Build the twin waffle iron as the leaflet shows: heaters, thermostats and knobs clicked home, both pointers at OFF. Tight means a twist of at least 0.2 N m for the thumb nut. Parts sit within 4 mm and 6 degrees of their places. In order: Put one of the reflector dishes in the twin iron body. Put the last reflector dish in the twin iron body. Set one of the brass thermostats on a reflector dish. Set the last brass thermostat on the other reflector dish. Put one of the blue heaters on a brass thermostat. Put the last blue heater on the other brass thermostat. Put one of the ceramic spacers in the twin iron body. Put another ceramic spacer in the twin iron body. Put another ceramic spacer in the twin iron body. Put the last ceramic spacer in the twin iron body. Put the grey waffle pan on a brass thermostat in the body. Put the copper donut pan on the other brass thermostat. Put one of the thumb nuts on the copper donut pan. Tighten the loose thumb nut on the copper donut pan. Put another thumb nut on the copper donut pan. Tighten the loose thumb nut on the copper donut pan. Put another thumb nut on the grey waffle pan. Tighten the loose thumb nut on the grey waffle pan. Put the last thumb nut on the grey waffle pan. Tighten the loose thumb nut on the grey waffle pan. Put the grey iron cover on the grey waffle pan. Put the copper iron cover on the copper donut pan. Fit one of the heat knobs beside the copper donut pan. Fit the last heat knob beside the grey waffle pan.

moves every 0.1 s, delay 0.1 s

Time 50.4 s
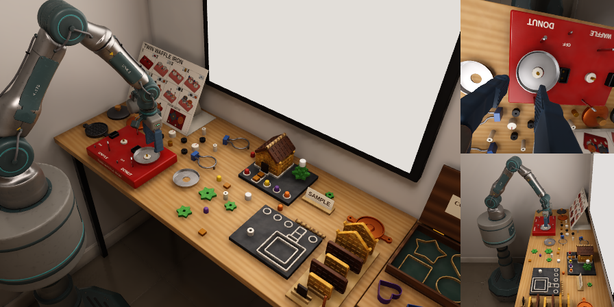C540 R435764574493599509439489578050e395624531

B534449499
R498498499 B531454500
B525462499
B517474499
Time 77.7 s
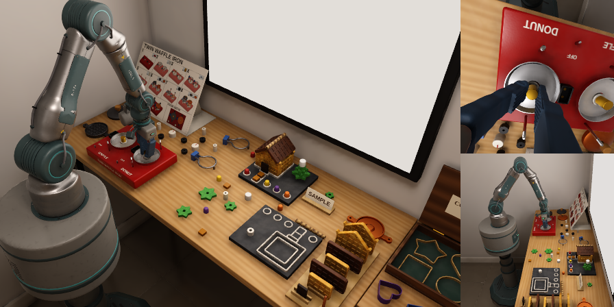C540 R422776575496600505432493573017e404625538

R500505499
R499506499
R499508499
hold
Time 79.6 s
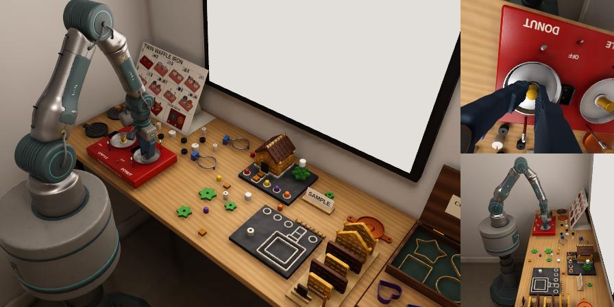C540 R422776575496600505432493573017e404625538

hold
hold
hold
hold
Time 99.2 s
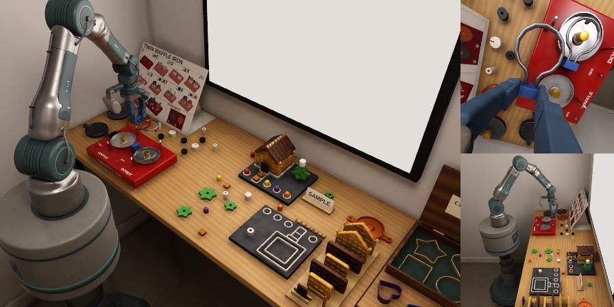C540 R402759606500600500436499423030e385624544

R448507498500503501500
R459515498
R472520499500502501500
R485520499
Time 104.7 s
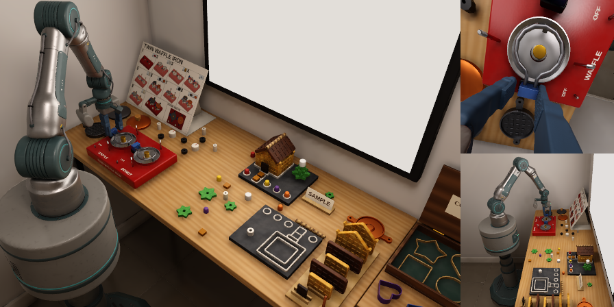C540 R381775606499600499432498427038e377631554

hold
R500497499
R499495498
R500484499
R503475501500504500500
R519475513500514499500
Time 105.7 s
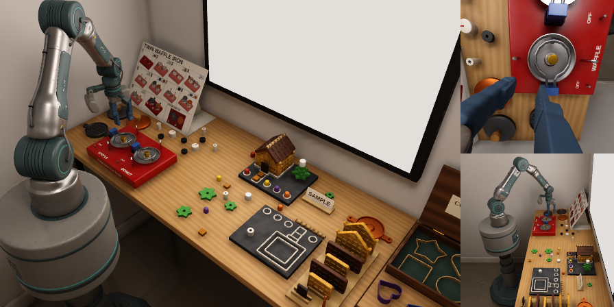C540 R395766617499600499409499458034e385633554

R548500536501546499500
R548503535501545499500
R545509533501541498500
R536517526501534498500
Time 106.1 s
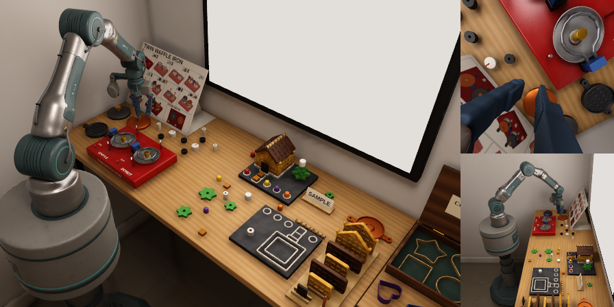C540 R415767631499600499402499519024e395644562

R525524517500526499500
R513524509501517499500
R505519503501511499500
R500509500
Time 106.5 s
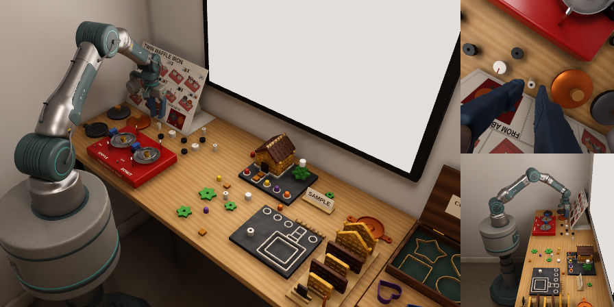C540 R424776638500600499414500551024e400654567

hold
hold
R500499498
hold
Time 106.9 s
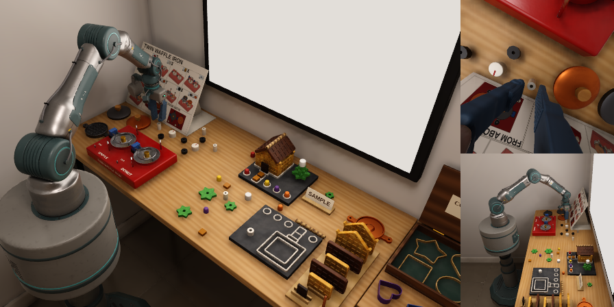C540 R424777639500600500415500553024e400655567

R500502498
R501508499
R501515499
R501521499
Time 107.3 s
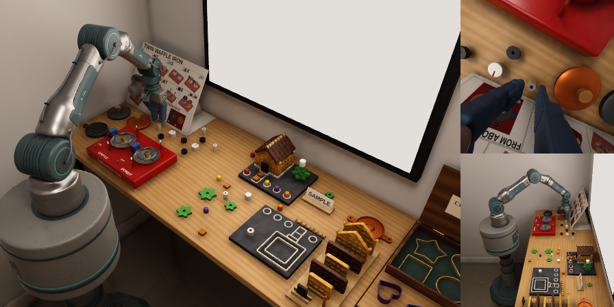C540 R424780638500600500415500553024e400657568

R500521498
R500517498
R500510498
R500504499
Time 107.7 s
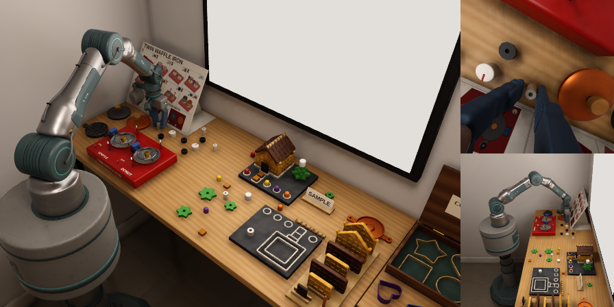C540 R424788638500600500415500553024e401662570

hold
hold
R499498499501500500483
hold
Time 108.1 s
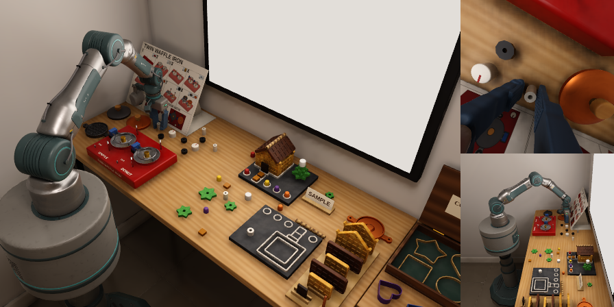C540 R424789639500600500415500553024e401662570

R500498498
hold
hold
hold
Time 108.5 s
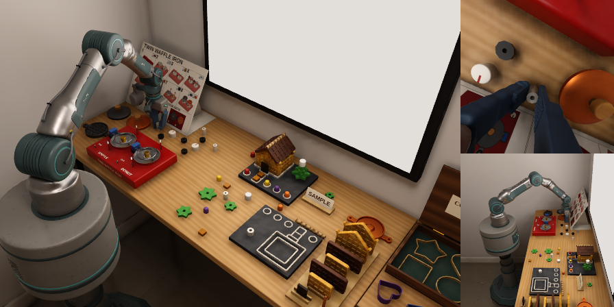C540 R424789638500600501415500553015e401662570

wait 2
R500488499
R500476499
R499461498500501500500
R497453495
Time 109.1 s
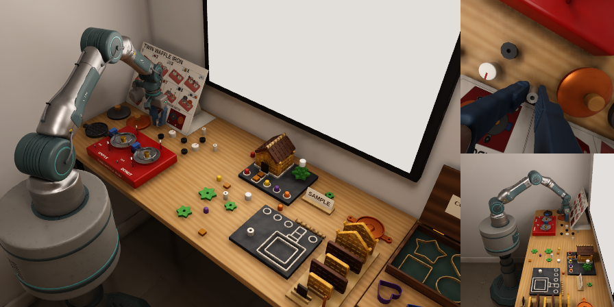C540 R424781638500600501415500553015e400656568

R493448490500502501500
R489450482500502501500
R482461472500503501500
R476473464
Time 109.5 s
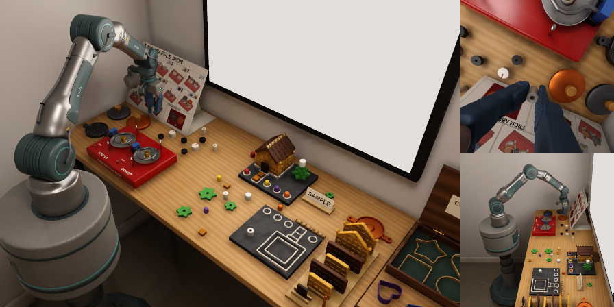C540 R420762632500600502417499556015e396641559

R473487460499502501500
R474495460499502501500
R478502465500502501500
R482505471500502500500
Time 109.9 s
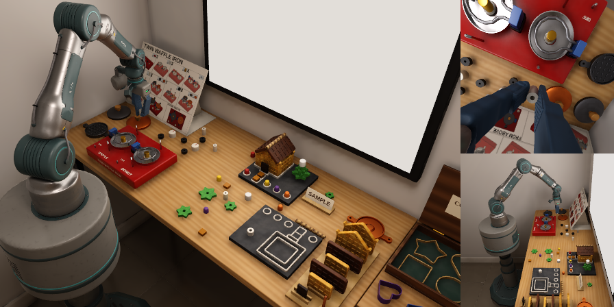C540 R410760617499600502419498558015e391630550

R488508481
R493509490
R498506496
hold
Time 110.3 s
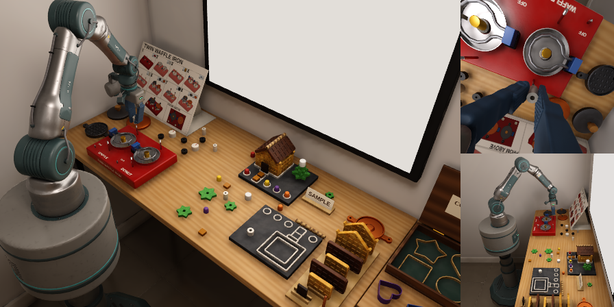C540 R406764612499600501419499559015e390629549

hold
hold
R500501499501500500500
R501504498502500500500
R501506498
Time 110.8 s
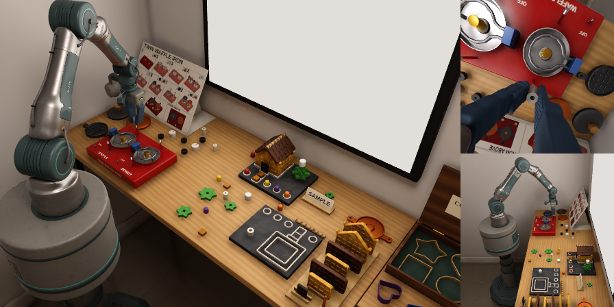C540 R406764612499600502419498559015e390629550

R500506498
R500505499
R500505499
R500504498
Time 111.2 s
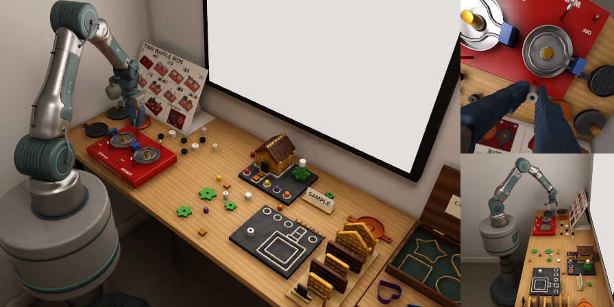C540 R407767612499600503419498559015e390631551

R500503498
R501501498
R501500498
R500499499
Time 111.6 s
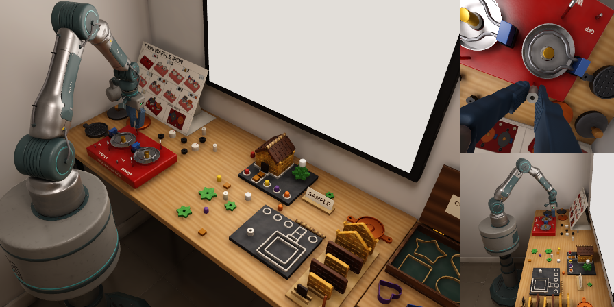C540 R407768612499600503419497559015e391631551

R499499500
R499500499
R499500497
R501499497
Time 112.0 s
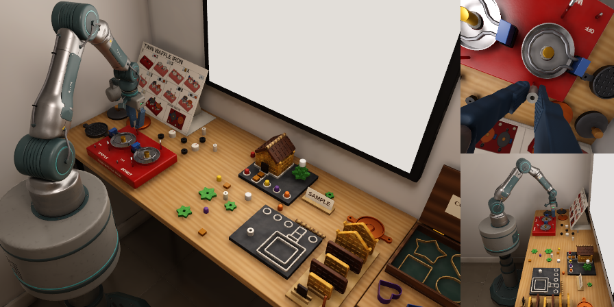C540 R406769612499600503419498559015e390631552

R502498500
R500499500
R498499499
R499500498
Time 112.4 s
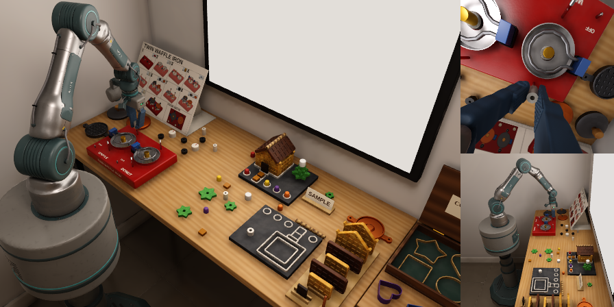C540 R406769612499600503419498559015e391632552

R500501498
hold
hold
hold
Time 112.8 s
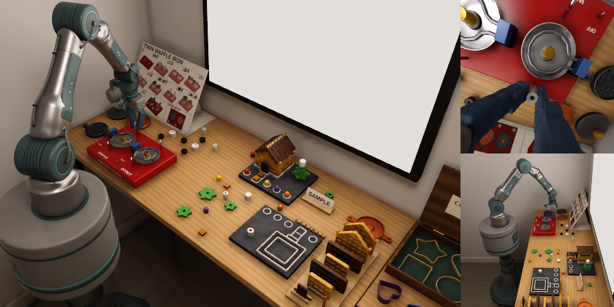C540 R406770612499600503419498559015e391632552

hold
R500503499
R500508499
R500514499
R500516498
R500514498
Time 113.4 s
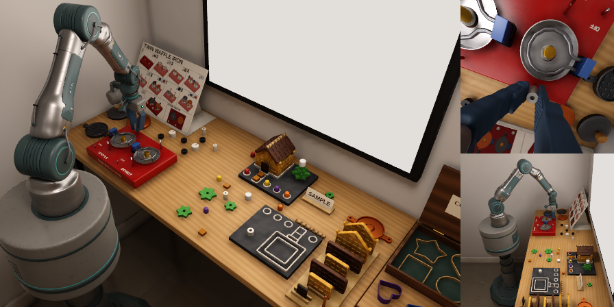C540 R407774612499600502419498559015e391635555

R500510498
R500505498
R500501499500500500510
R500499499500500501508
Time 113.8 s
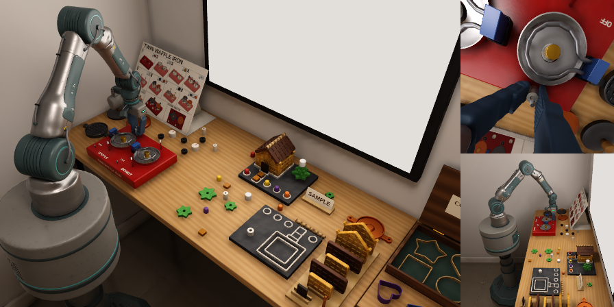C540 R407778612499600503419498559015e392637556

hold
hold
hold
hold
R500498499
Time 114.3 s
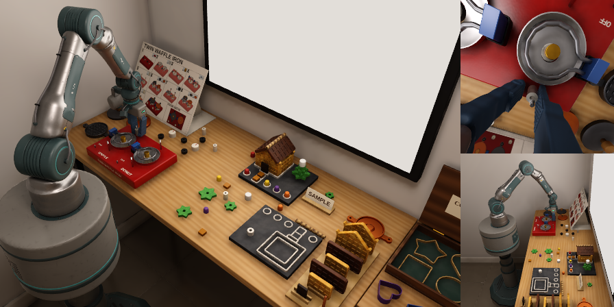C540 R406778612498600502419497559023e392637556

R499496500
R499486500
R499473499
R500457499501498499500
R504449499501495499500
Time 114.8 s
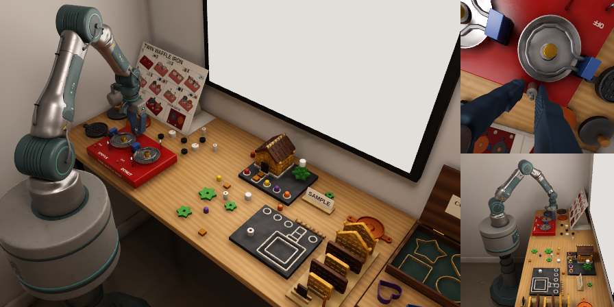C540 R406771613498600503419497559023e390631551

R517450502501491499500
R532458506501487499500
R545473509501483499500
R552486510502481499500
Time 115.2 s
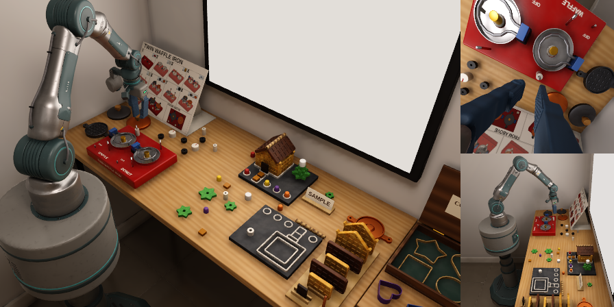C540 R415753614500600504412498547023e393626544

R555495510502480499500
R556498510503479499500
R556499510503479498500
R556499510503479498500
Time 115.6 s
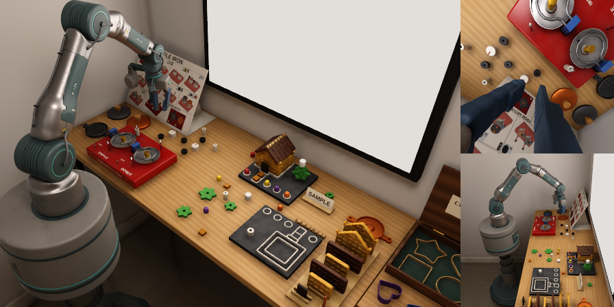C540 R437751619499600507402497519023e404631546

R555499511503479499500
R555500511503479499500
R553506510503480499500
R549512509503483499500
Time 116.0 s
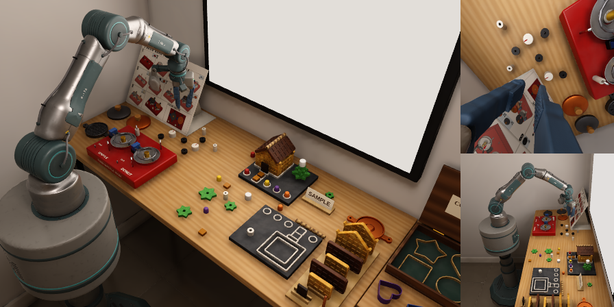C540 R460751624497599510401498490023e417641549

R537520506503486500500
R524525503503490500500
R511524501502493499500
R505518500501496499500
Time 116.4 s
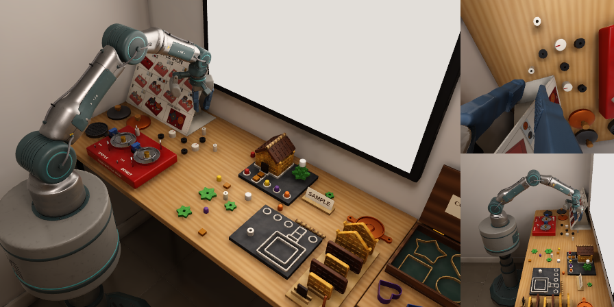C540 R473760626495599513404498472023e425652552

R500509500
R500502499501499500500
hold
hold
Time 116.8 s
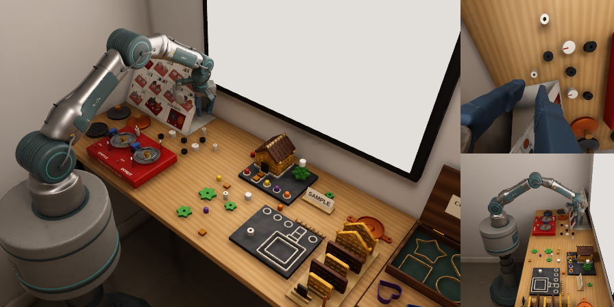C540 R474764626495599513405499469023e426653552

R499499499
hold
hold
R498499499
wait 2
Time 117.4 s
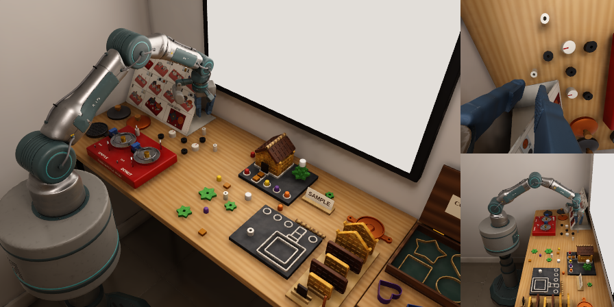C540 R474764626495599513405499469023e426653552

hold
R500505498
R500512498
R500522498
R501526499500500499500
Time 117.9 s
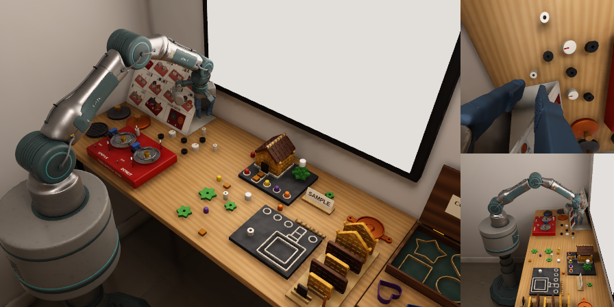C540 R474768626495599513405499469023e427656553

R501530498
R500530498
R500529498
R500525499
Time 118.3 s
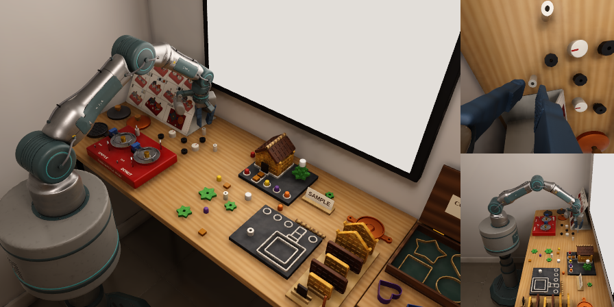C540 R474780626496599513405500469023e429663556

R499520499
R499514499
R499507499
R500501499
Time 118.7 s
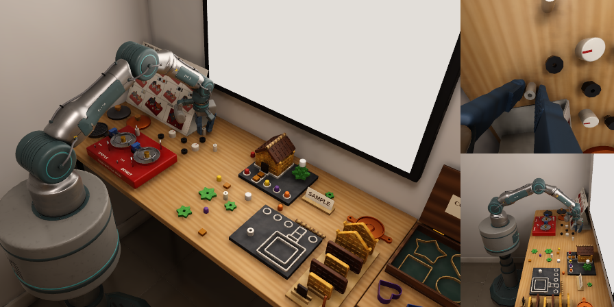C540 R474788626496599513405500469023e430667558

hold
R500498498500500500484
hold
hold
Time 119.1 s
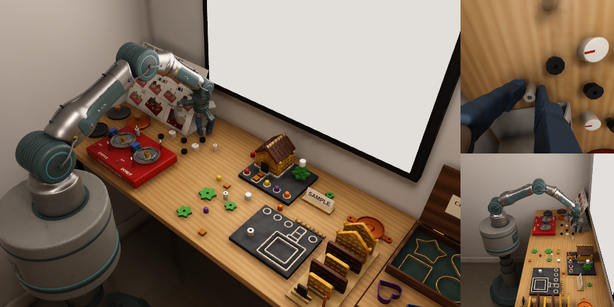C540 R474788626496599513405500469017e430667558

hold
hold
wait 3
R500498499
hold
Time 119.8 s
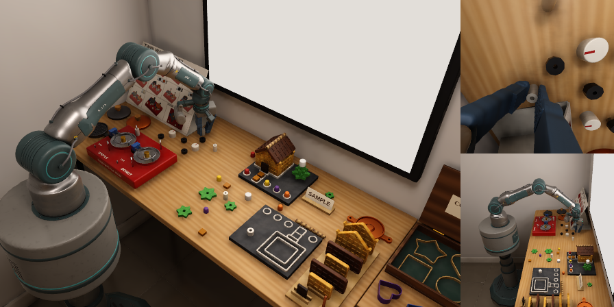C540 R474788626496599513405500469015e430667558

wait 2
R500486499
R500472499500503500500
R500455498500515500500
R498448496499529500500
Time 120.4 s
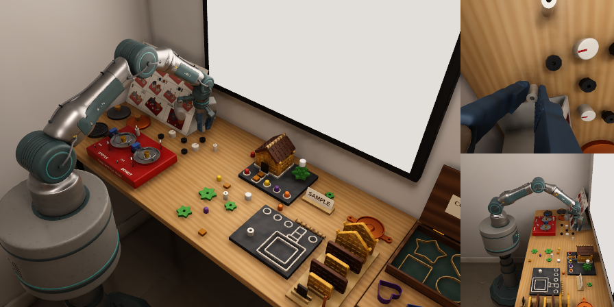C540 R474779626497599513403500477015e428661555

R495445494499539500500
R491450490499544501500
R482464481500547501500
R472479471500547501500
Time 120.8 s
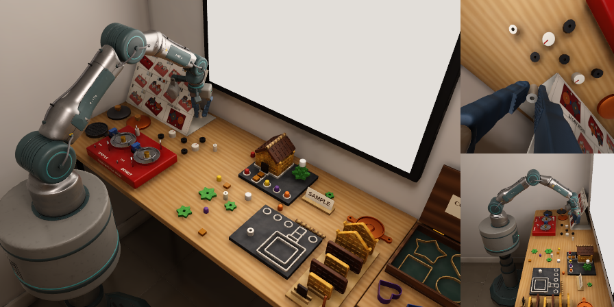C540 R471760622504599513406499535015e420645549

R463492463500542500500
R459496460500534500500
R458499458500520500500
R458499458500508501500
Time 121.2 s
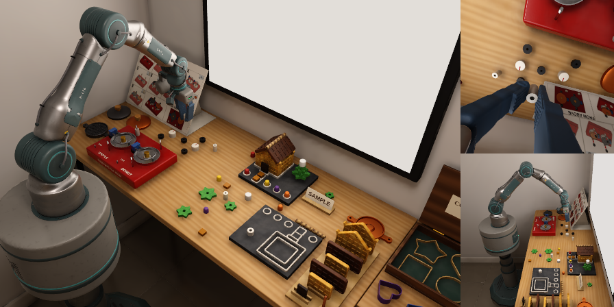C540 R455758607510599511432499573015e410630541

R459499459
R461498461499500501500
R466501466
R472504473
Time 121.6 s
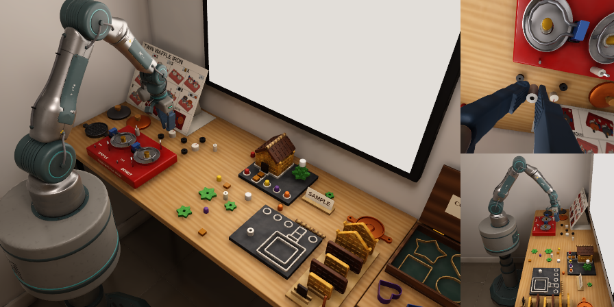C540 R439758592509599511433498574015e402621534

R483509483
R492511491
R498508496
hold
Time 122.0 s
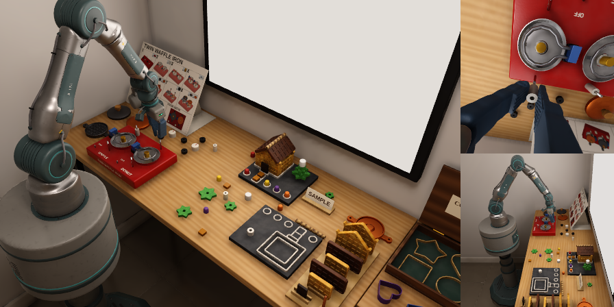C540 R435763588509599510433498574015e401621534

R499498499
hold
hold
R500500499500500499500
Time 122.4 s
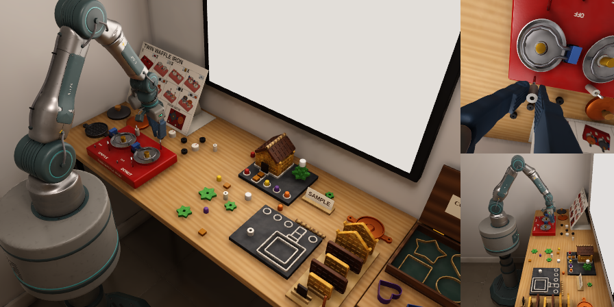C540 R434762588509599510433498574015e401621534

R499502498
hold
R499501498
R500500499
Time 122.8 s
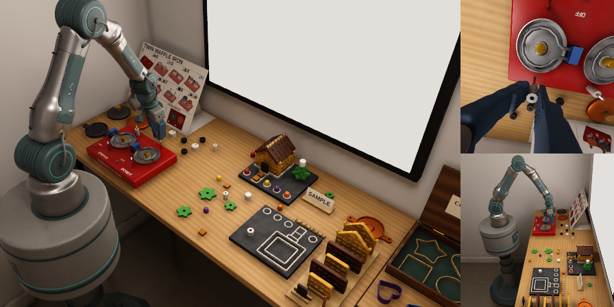C540 R434763588510599510433499574015e401621535

R500501499
R500502499
R500504499
R500505499
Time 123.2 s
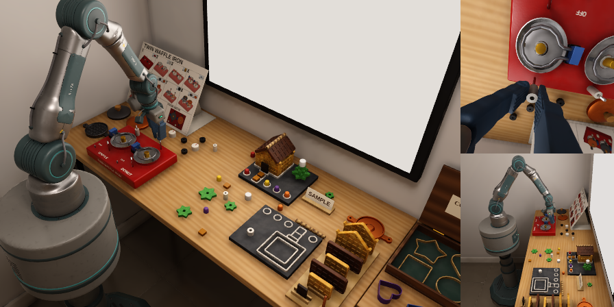C540 R434765588510599510433499574015e402622535

R500505499
R499504498
R499503498
R500501498
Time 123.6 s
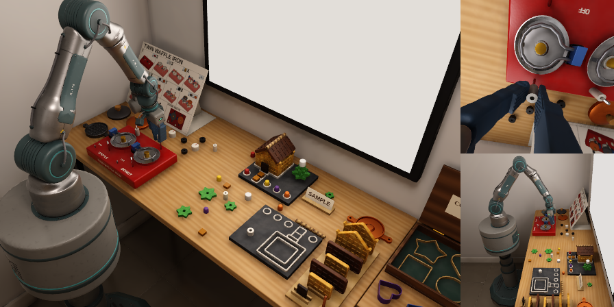C540 R434767588510599510433499574015e402623537

R501500497
R500499499
R498499501
R498500499
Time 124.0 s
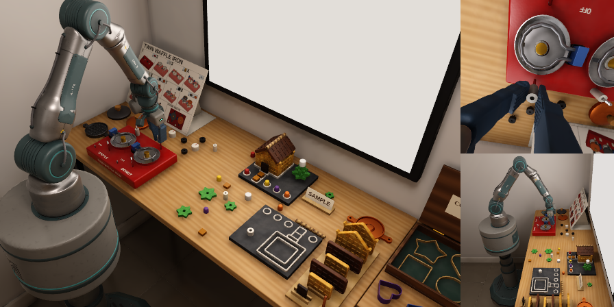C540 R434767588510599510433499574015e402624537

R499500497
R500499497
R501499499
R499499500
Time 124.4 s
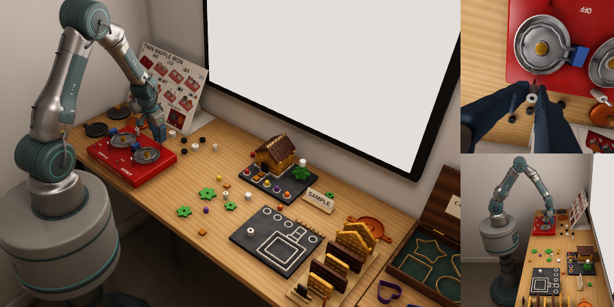C540 R434768588510599510433499574015e403624537

R497499499
R498500498
R499501498
hold
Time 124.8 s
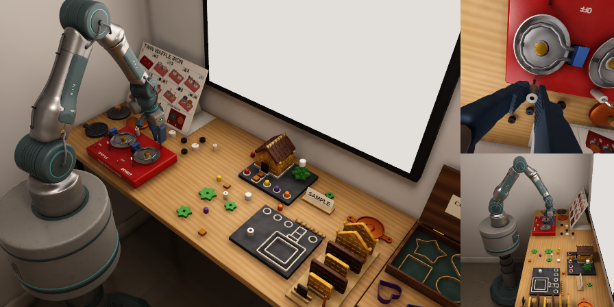C540 R434768588510599510433499574015e402624537

hold
R499499499
R499496499
hold
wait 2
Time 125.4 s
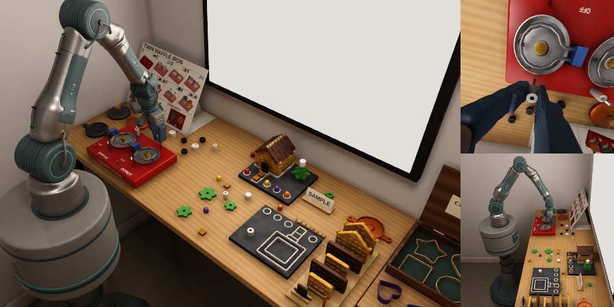C540 R434767588510599510433499574015e402623537

R499493498
R499489498
R499492498
R499500498
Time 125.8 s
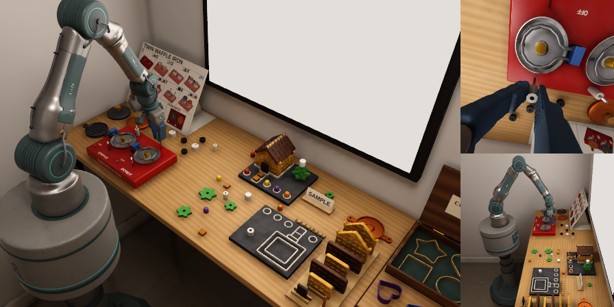C540 R434765588510599510433499574015e401622535

R500504499
R500505500
R500506500
R501508499
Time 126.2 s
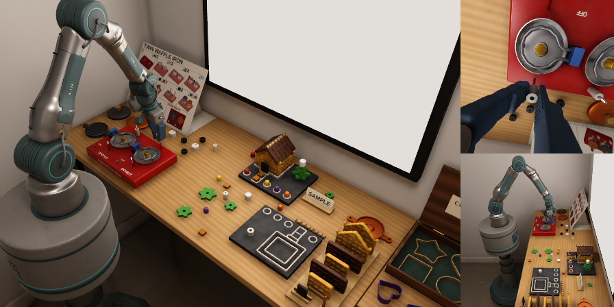C540 R434765588510599510433499574015e402622536

hold
R502509499
R501509500
R500509501
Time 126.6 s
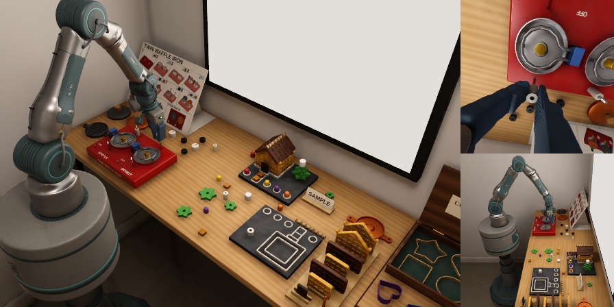C540 R434765588510599510433499574015e402623536

R500509500500500500500
R500509498
R501510499
R502510500
